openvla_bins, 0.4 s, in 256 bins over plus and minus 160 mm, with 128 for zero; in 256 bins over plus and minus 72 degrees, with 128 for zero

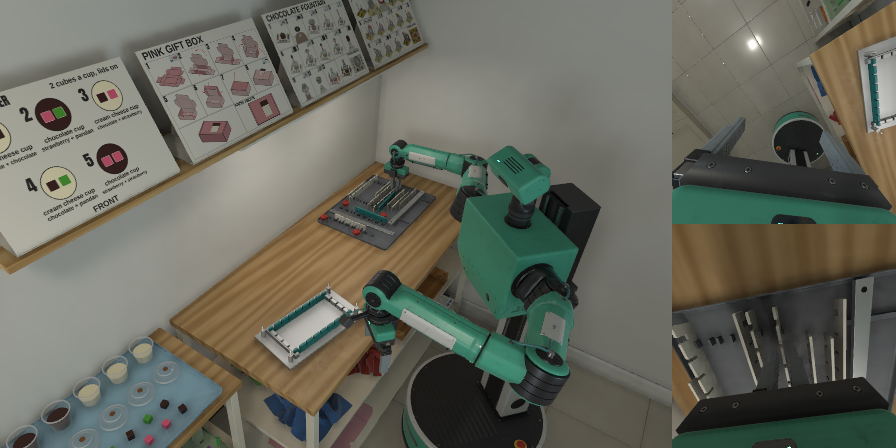R 287 -179 2443, -2 80 59, 83 35 -45, 15. L 102 320 1279, -2 81 59, -25 -57 78, 110. Base. Camera 1329, 2 -81 -59

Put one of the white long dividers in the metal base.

127 133 132 128 128 128 36 128 128 128 128 128 128 255 128 128 128
